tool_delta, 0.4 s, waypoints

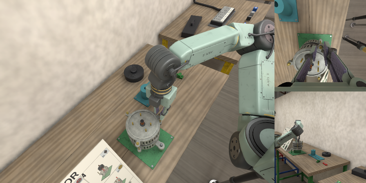R 37 509 286, 0 100 0, 80 0 -60, 20. Base. Camera 700, -8 79 60, 100 10 0

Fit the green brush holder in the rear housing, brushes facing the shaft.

R522495496500500478539 B500500500
